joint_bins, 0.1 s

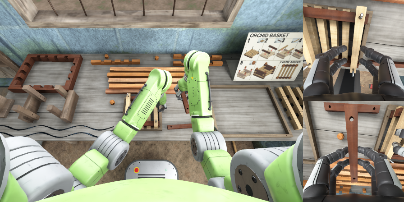R joints -4 -12 56 70 116 152 23, 482 -175 941, 0 0 -100, -13 99 0, 15, tips 18 -16 146, 18 15 146, -18 16 146, -18 -16 146. L joints -34 -13 61 56 127 135 -103, 429 -20 899, 0 6 -100, 8 -99 -6, 32, tips 19 24 146, 18 -24 146, -18 -25 146, -18 23 146. Torso joints 773. Base. Head 0 62. Camera 98 -2 1601, 47 0 -88, 0 -100 0

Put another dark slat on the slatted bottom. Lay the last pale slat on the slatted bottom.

114 132 128 121 131 124 111 1 128 128 128 128 128 128 128 128 128 128 128 128 130 103 140 150 119 141 146 105 128 128 128 128 128 128 128 129 128 128 128 128 128 128 128 128 128 128
